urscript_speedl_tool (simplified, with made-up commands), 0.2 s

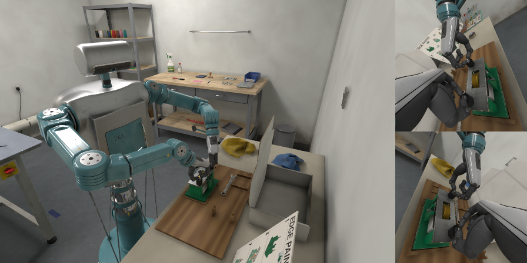R 1 605 743, 0 100 0, 88 0 47, 2, tips 18 33 106, 20 57 109, 7 43 70. L 57 605 854, 0 100 0, -14 0 99, 2, tips 17 -34 106, 18 -58 108, 7 -43 67. Base. Camera 721, -1 45 89, 100 2 0

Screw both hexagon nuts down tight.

right: speedl(in_tool([-0.005, -0.004, 0.001, 0.00, 0.00, 1.68]), a=5)
right: rq_move(255)
right: set_thumb([0.000, 0.000, 0.000])
right: set_index([0.000, 0.000, 0.000])
right: set_middle([0.000, 0.000, -0.006])
left: speedl(in_tool([0.002, -0.004, 0.000, -0.01, 0.00, 1.70]), a=5)
left: rq_move(255)
left: set_thumb([0.000, -0.011, -0.001])
left: set_index([0.000, 0.006, -0.002])
left: set_middle([0.000, 0.000, -0.012])
set_base([0.000, 0.000, 0.00])
